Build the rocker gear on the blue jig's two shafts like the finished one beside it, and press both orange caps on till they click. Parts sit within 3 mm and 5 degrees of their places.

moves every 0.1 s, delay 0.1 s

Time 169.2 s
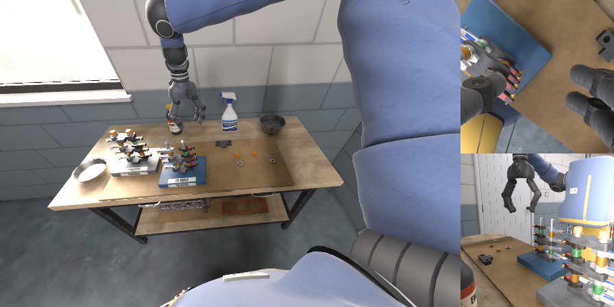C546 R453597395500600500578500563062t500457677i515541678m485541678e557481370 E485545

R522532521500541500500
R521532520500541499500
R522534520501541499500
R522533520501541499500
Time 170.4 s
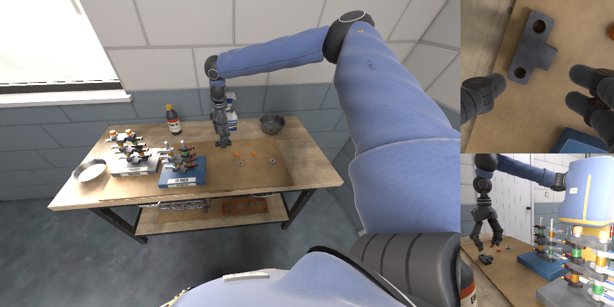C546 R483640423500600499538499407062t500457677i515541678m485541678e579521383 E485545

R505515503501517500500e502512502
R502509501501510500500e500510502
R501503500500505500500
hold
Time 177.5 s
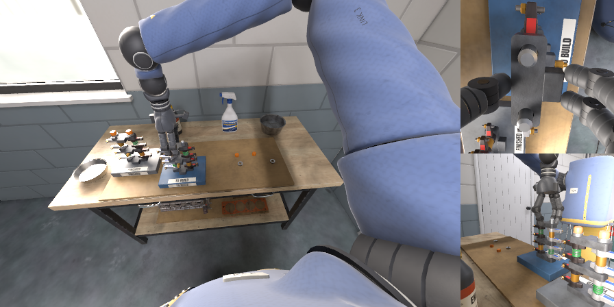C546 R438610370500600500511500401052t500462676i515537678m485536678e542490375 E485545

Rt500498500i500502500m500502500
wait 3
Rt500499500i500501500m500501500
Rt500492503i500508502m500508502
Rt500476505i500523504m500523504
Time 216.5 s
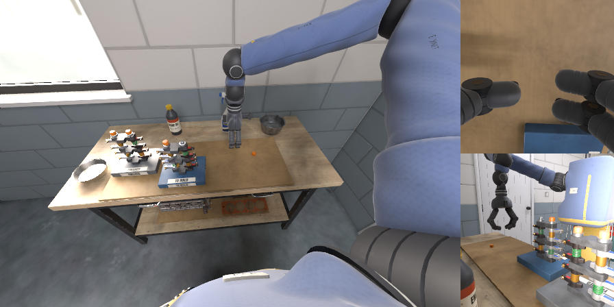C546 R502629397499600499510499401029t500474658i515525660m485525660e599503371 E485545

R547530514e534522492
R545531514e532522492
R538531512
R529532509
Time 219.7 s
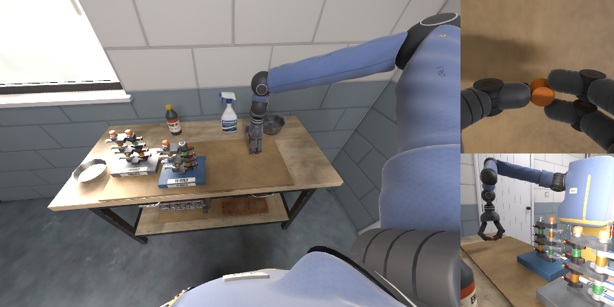C546 R526646405499600500510500401012t500483657i515518660m485518660e620520367 E485545

R453466482
R453467482t500510495
R453468481m500490495
R453468481t500509496i500490495e464480508
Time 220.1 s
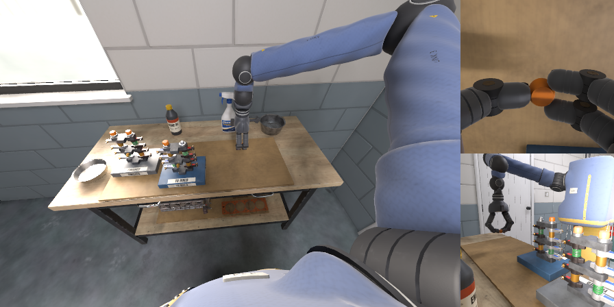C546 R506632397500600500510500401012t500483657i515518660m485518660e608511371 E485545

R453467481e463478506
R453467481e463481506
R453467481e463483505
R453468481e462482503
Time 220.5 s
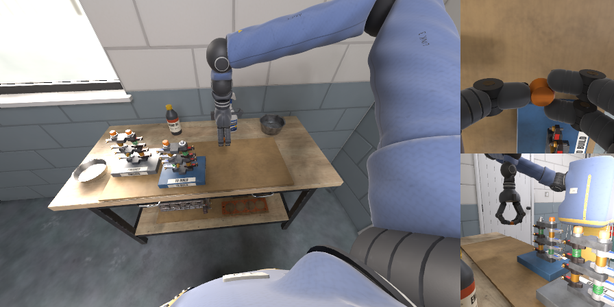C546 R486618389500600500510500401012t500483657i515518660m485518660e591502374 E485545

R453469481
R452470480e459480499
R450473480e454469493
R449478480e452472492
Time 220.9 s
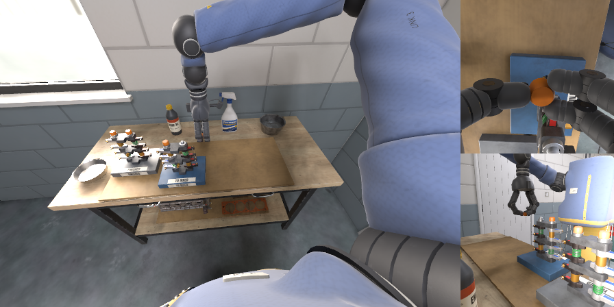C546 R465605381500600500510500401012t500483657i515518660m485518660e573492374 E485545

R451484480e456486496
R457490482e462497500
R469494487e473500501
R480497492
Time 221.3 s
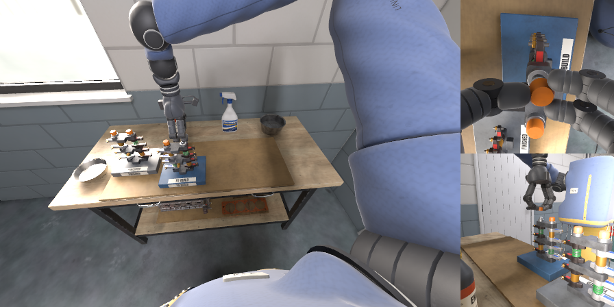C546 R446599374500600500510500401012t500483657i515518660m485518660e553483372 E485545

R490498495
hold
hold
hold
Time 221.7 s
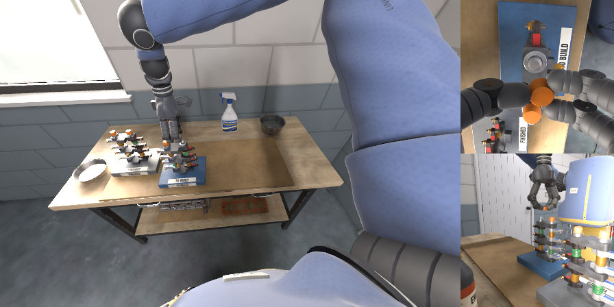C546 R442599372500600500510500401012t500483657i515518660m485518660e548483371 E485545

R504505501
R508510504
R508513504
R506513502
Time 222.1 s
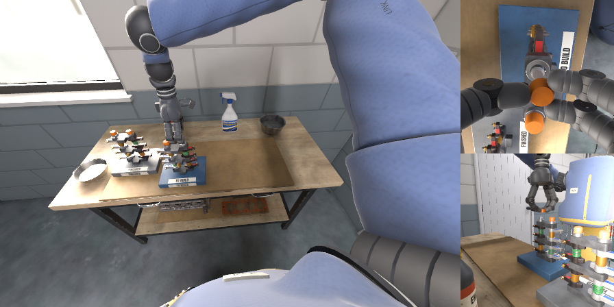C546 R445602374500600500510500401012t500483657i515518660m485518660e550485372 E485545

R502511500
R500508499
R499507498
R499506498t500506497i500492496m500493496
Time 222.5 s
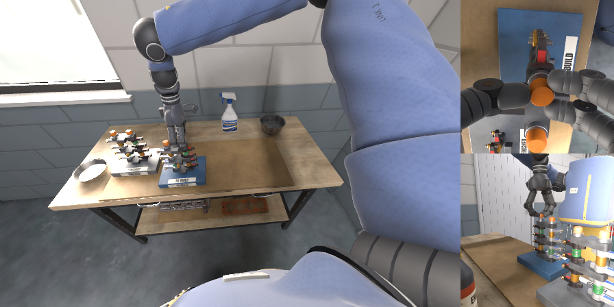C546 R446607374500600500510500401012t500483657i515518660m485518660e551488374 E485545

R500504499t500502499i500497499m500497499
Rt500499500i500501500m500501500
Rt500498500i500503500m500503500
Rt500497500i500504500m500504500
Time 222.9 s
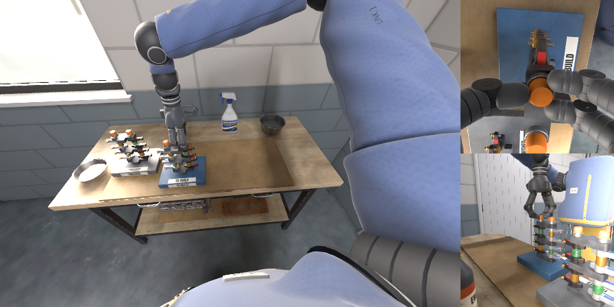C546 R446609374499600500510500401014t500481657i515518660m485518660e551489375 E485545

Rt500496500i500505500m500505500
Rt500494501m500505500
Rm500503500
hold
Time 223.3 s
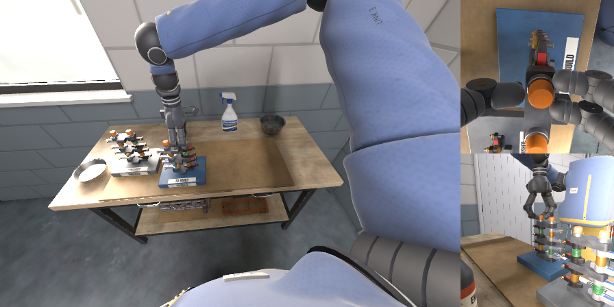C546 R446609374500600500510500401025t500476658i515523660m485524660e551490375 E485545

hold
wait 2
R499491498
R499485497e501490495
R500483491e501489494
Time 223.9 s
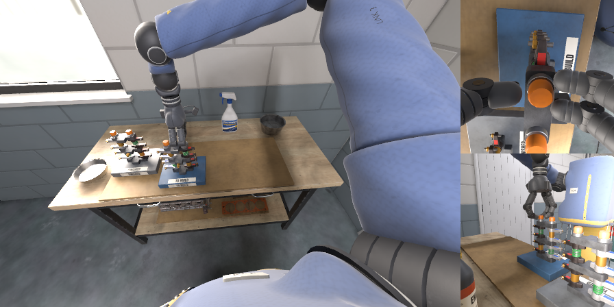C546 R446608374500600500510500401027t500475658i515524660m485524660e551489374 E485545

R501486485
R501495484
R500503486
R500508491
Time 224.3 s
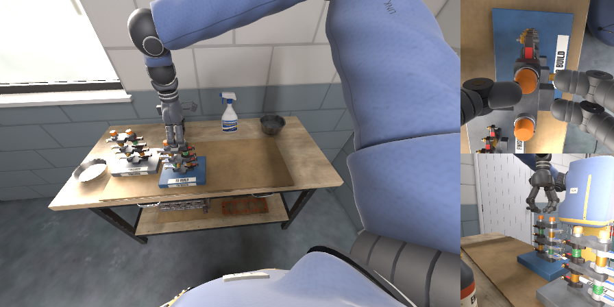C546 R446603370499600500510500401027t500475658i515524660m485524660e552485373 E485545

R499509496
R499509498
R500510498t500499502
R500512498t500498504
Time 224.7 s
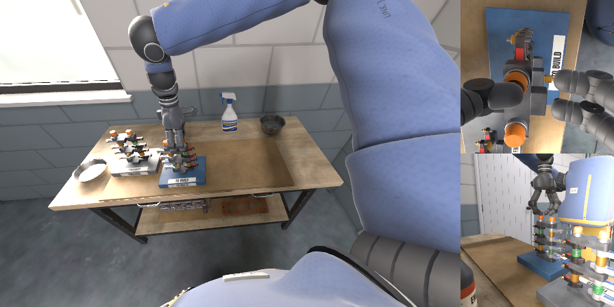C546 R446606368499600500510501400026t500476655i515524660m485524660e551487374 E485545

R500514498t500498505
R500514497t500498506
Rt500497507
Rt500497508
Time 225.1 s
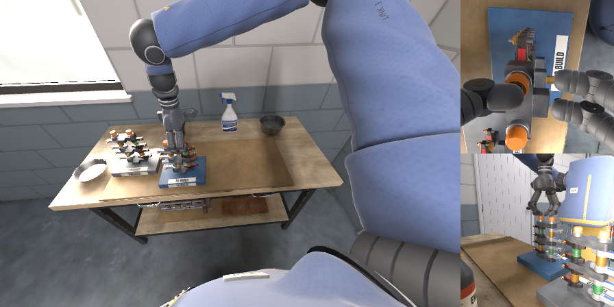C546 R446607369499600502510502401025t500476653i515524660m485524660e551487374 E485545

Rt500496509
Rt500496510
Rt500495511
R500512496t500494511
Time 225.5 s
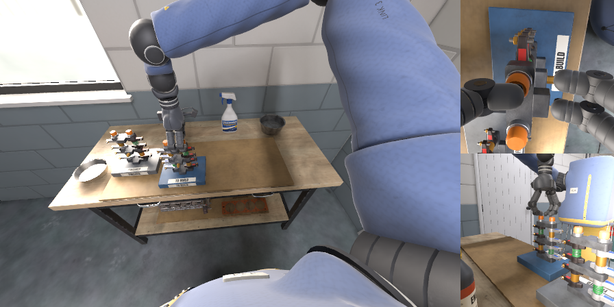C546 R446606369499600503510503401025t500477654i515524660m485524660e550487374 E485545

R500508496t500493512
R500502496t500493512
R500496497t500492511
R500492500t500492509
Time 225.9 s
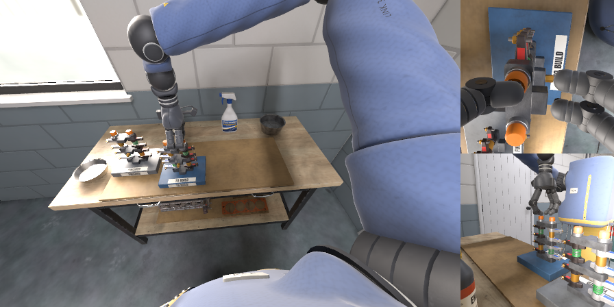C546 R446604368499600502510502401025t500476660i515524660m485524660e551486374 E485545

R499493509t500492506e501497498
R498496516t500494502
R498503514
R498509508t500503494
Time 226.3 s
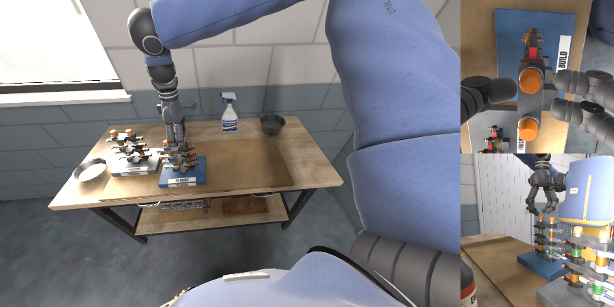C546 R446602373500600500510500401033t500468667i515524660m485524660e551485372 E485545

R498511503t500506492
R499510499
R500505498
Rt500501499
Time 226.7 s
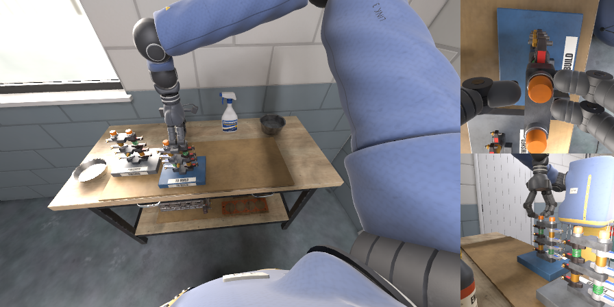C546 R446607374500600500510500401028t500474659i515524660m485524660e551488374 E485545

R499499499
Rt500507500i500495500m500495500
Rt500505500
Rt500504500m500495500
Rt500503500i500495500m500495500
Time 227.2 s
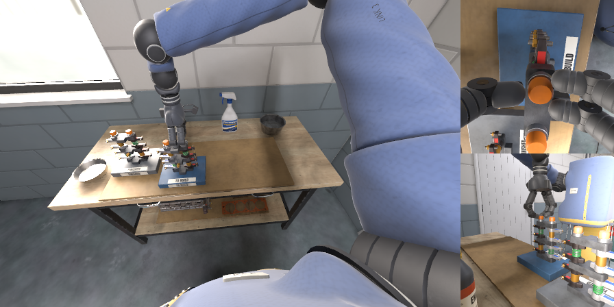C546 R446607374500600500510500401020t500479659i515521660m485521660e551488374 E485545

Rm500495500
Rt500503499
Rt500500499i500500499m500499499
Rt500502498i500498499m500497498
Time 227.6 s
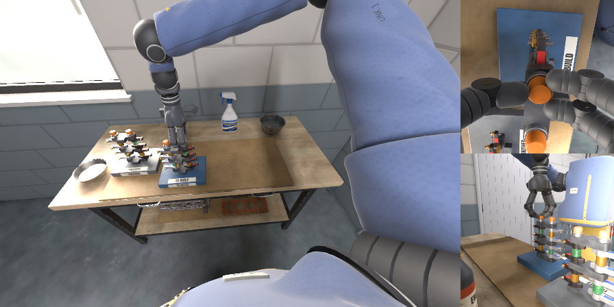C546 R446607374500600500510500401014t500481659i515517660m485518660e551488374 E485545

Rt500505497i500496498m500495497
Rt500505497i500495498
Rt500506497i500494498m500493497
R500497499
R500496499
R499495499i500494497
R499495499
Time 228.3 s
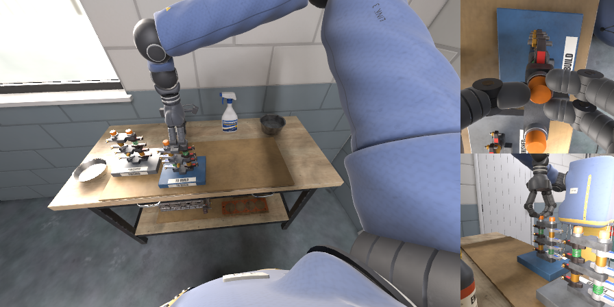C546 R446607374500600500510500401012t500482658i515517660m485517661e551488374 E485545

Rm500492496
hold
Rt500504498m500493496
hold
Rt500502499i500497498m500496498
Rt500500499i500501500m500500501
Rt500498500i500502500m500502500
Rt500497500i500503500m500503500
